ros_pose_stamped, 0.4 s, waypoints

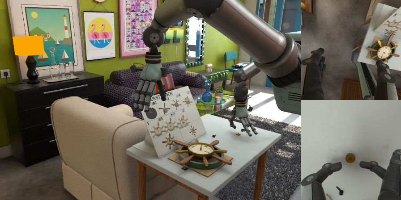R 399 -333 29, -5 1 -100, -94 34 5, 40, tips 0 -30 129, 23 101 130, 0 28 130, -23 101 130. L 478 364 351, 0 0 -100, 9 -100 0, 126, tips 0 76 145, 23 -74 147, 0 -74 147, -23 -74 147. Base. Camera -109 1091 640, 61 -74 -29, -77 -64 1
right_pose: {position: {x: 0.3986, y: -0.3332, z: 0.0289}, orientation: {x: 0.576, y: -0.817, z: -0.020, w: 0.018}}
right_gripper: {position: 0.0396}
right_thumb: {thumb_x: 0.0000, thumb_y: -0.0298, thumb_z: 0.1285}
right_index: {index_x: 0.0230, index_y: 0.1014, index_z: 0.1303}
right_middle: {middle_x: 0.0000, middle_y: 0.0275, middle_z: 0.1304}
right_ring: {ring_x: -0.0230, ring_y: 0.1015, ring_z: 0.1303}
left_pose: {position: {x: 0.4783, y: 0.3641, z: 0.3509}, orientation: {x: -0.999, y: -0.047, z: 0.001, w: 0.002}}
left_gripper: {position: 0.1261}
left_thumb: {thumb_x: 0.0000, thumb_y: 0.0757, thumb_z: 0.1449}
left_index: {index_x: 0.0230, index_y: -0.0740, index_z: 0.1466}
left_middle: {middle_x: 0.0000, middle_y: -0.0740, middle_z: 0.1466}
left_ring: {ring_x: -0.0230, ring_y: -0.0740, ring_z: 0.1466}
base: {forward: 0.0000, left: 0.0000, turn_left: 0.000}

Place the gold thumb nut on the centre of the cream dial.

right_pose: {position: {x: 0.3966, y: -0.3325, z: 0.0002}, orientation: {x: 0.576, y: -0.817, z: -0.020, w: 0.018}}
right_gripper: {position: 0.0400}
right_thumb: {thumb_x: 0.0000, thumb_y: -0.0299, thumb_z: 0.1286}
right_index: {index_x: 0.0230, index_y: 0.1030, index_z: 0.1288}
right_middle: {middle_x: 0.0000, middle_y: 0.0281, middle_z: 0.1304}
right_ring: {ring_x: -0.0230, ring_y: 0.1030, ring_z: 0.1296}
left_pose: {position: {x: 0.4782, y: 0.3639, z: 0.3510}, orientation: {x: -0.999, y: -0.047, z: 0.001, w: 0.002}}
base: {forward: -0.0001, left: -0.0001, turn_left: 0.000}
